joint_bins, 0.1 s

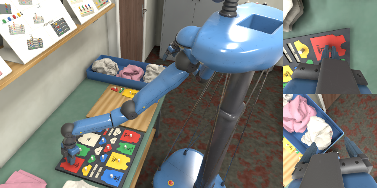R joints 12 10 125 0 -110 0, 517 -308 227, 41 -9 -91, -21 -98 0, 94. L joints 55 41 42 -4 -77 39, 411 717 37, 0 12 -99, 100 5 0, 11. Torso joints 717. Base. Camera -355 1058 1105, 51 -60 -62, -75 -66 2

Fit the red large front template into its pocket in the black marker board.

128 128 128 128 128 128 255 128 128 127 128 128 128 76 128 128 128 128
